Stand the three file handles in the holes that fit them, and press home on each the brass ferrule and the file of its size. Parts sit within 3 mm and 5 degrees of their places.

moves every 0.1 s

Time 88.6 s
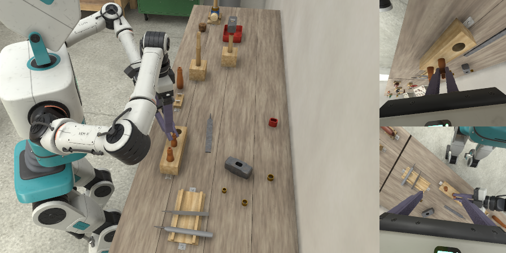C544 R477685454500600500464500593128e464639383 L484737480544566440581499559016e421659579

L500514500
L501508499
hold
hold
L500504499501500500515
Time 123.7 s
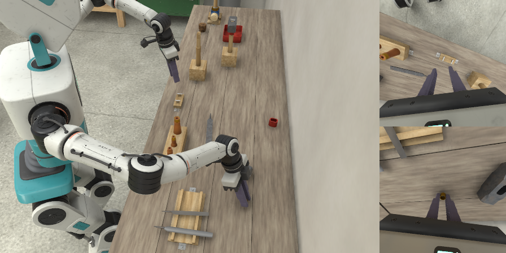C544 R549754420531594486541500591018e471670385 L484717553516598506465500594039e407635583

R487474508500500501500e496490492
R476474516501500503500e495489492
R466476522503500506500e496489493
R460478526504500509500e497488496
R457480528504500510500e498490498
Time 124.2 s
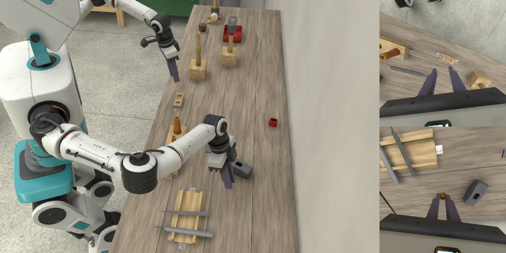C544 R532741431523597490541500591018e469664381 L484717553516598506465500594039e408635583

R456482528504500511500
R456482528505500511500
R455483529505500511500
R455483529505500511500
R455483529504500511500
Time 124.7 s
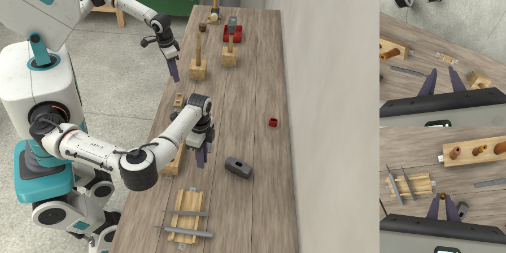C544 R508731446504600498541500591018e469661381 L484717553516598506465500594039e408635583

R456484529504500510500
R457484528504499510500
R462487525504499508500e502493505
R468491520502500505500
R479498513
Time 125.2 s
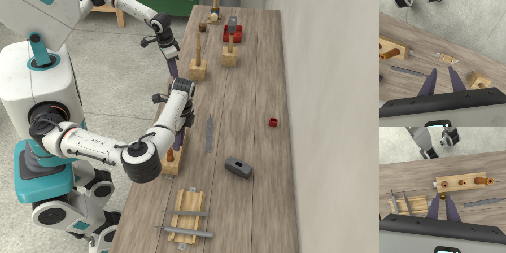C544 R487724459491600503540501592018e470657384 L484717553516598506465500594039e408635583

R489503508501500501500
hold
R499501501
hold
hold
R496507502
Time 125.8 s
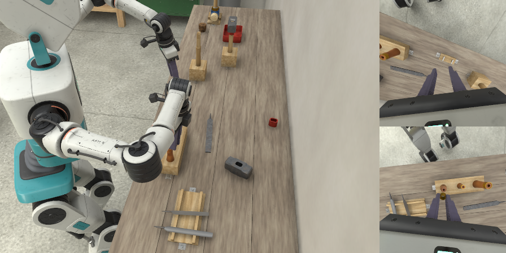C544 R485725460490599504540500592018e471658385 L484717553516598506465500594039e408635583

R492513504499501500500
R494511504
R498506502
R500504500
hold
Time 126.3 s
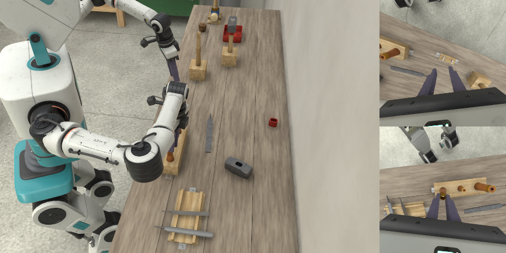C544 R483730461490599503541501591018e472659386 L484717553516598506465500594039e408635583

R499501500
R498500501
R497500501500500498500
R497500501498500496500
R498500501495500491500
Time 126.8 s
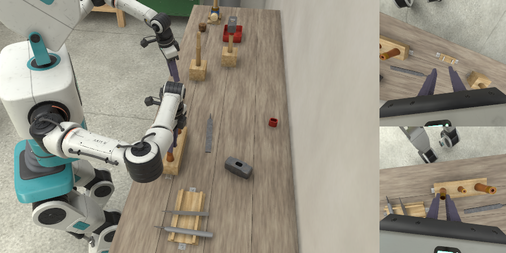C544 R482730462493600502541501591018e472659387 L484717553516598506465500594039e408635583

R499500501493500486500
R499501500493500484500
R499501500493500484500
R500501500492500484500
R501501500493499485500
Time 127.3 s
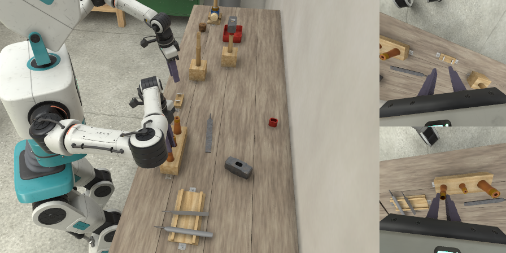C544 R482731462523597489541501591018e475655395 L484717553516598506465500594039e408635583

R501500500496499491500
R500500500499500497500
hold
hold
R500504500500500500490e500498501
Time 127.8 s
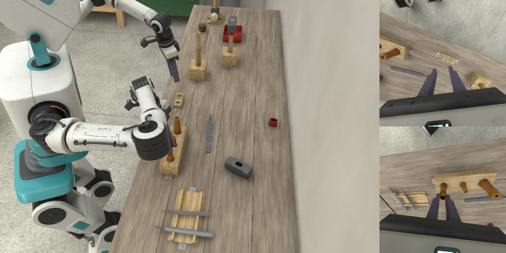C544 R482731462531594486541501591018e476654399 L484717553516598506465500594039e408635583

R500506500500500500510
R500504500500500500507
hold
hold
hold
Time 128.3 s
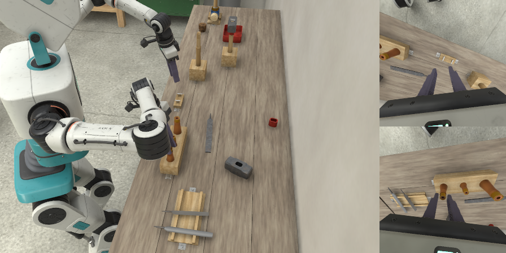C544 R482732462531594485541501591028e476654399 L484717553516598506465500594039e408635583

hold
R500499500500500501500
R500493500502500504500
R500487501504500508500
R499489501505500510500
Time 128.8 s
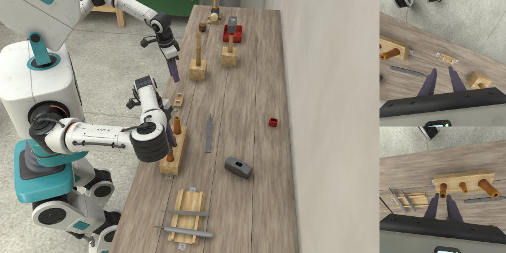C544 R482729462525596488541501591025e475653396 L484717553516598506465500594039e408635583

R498495501505500510482
R498500500505500510500
R499502500505500511500
R499504500505500511500
R499505501504500509500
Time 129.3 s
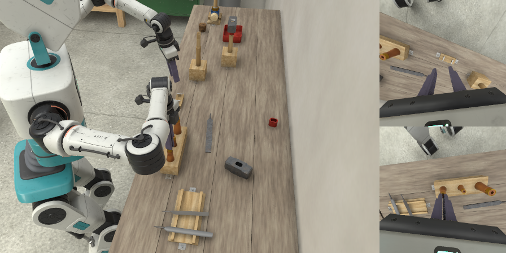C544 R481729462505600497541500591005e472656389 L484717553516598506465500594039e408635583

R499508501502500505500
R499510500501500502500
R500512499
R500517498
R500519498
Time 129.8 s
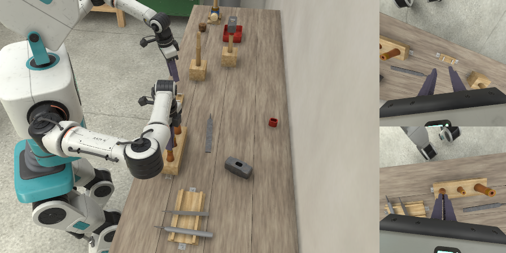C544 R481731463501600501541499591005e472658388 L483717553517598506465500594039e408635583

R500521498
hold
R499521498
hold
hold
R505505504 L500501507
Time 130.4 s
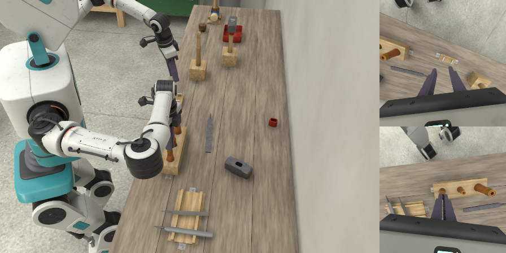C544 R481731463500600500541500591005e472658388 L483717553517598506465500594039e408635583

R511492513499500500540 L497501515
R522495528 L493500524
R528505538501502500500e513500539 L489498530
R531515542503508503500e512505542 L489500529
R531518542504516505500 L490501525
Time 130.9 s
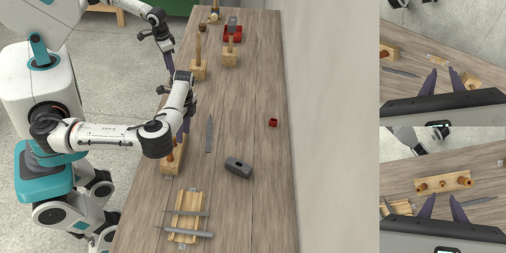C544 R494733480496600501548501588045e478659404 L479717567516598506465500594039e400637590

R526516537506523507500 L493500519
R521513532508528508500 L495500513
R519512530509530508500
R520512530510530507500
R521512530511530505500 L500500500
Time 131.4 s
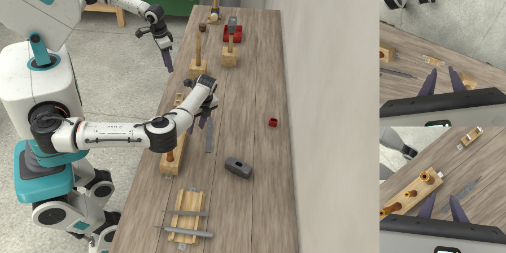C544 R506741498487597521586501551045e480667417 L477717572516598506465500594039e396638593

R521511530512530504500
R522510530513530504500
R523511530513529502500
R522510527511526501500
R519509524509521500500
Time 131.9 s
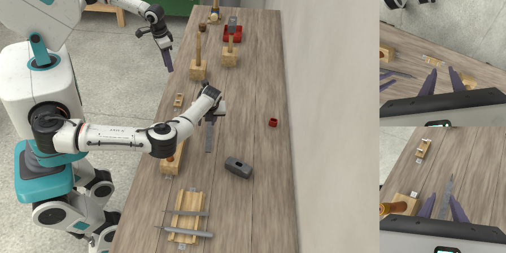C544 R518746514499589545600501501045e479675419 L477717572516598506465500594039e396638593

R516508520506514499500
R512507515504507499500
R507503508502503499500
hold
hold
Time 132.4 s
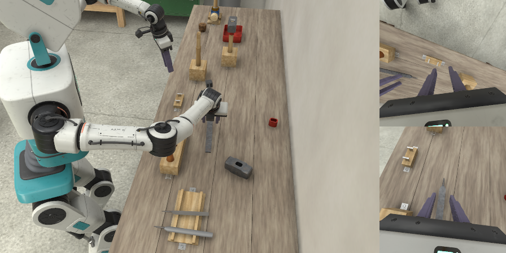C544 R522749519505587550600500491045e479678423 L477717572516598506465500594039e396638593

hold
R499509500
R498517500500499500500
R498518500
R500513501
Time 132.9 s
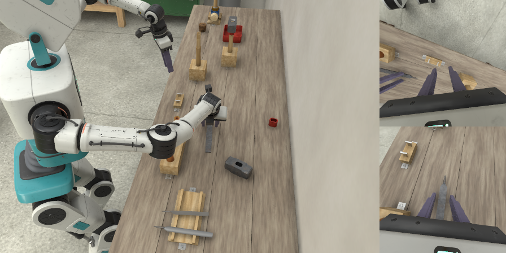C544 R521755519504587550600500491045e479681423 L477717572516598506465500594039e396638593

R499509500
R500504500500500500492
R500502500
hold
R500501500
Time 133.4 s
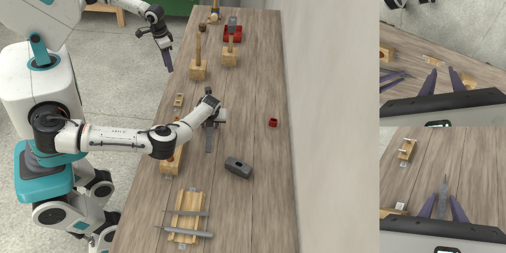C544 R521757519504587550600500491037e478682424 L477717572516598506465500594039e396638593

hold
R500500500500500500492
hold
R500500500500500500492
hold
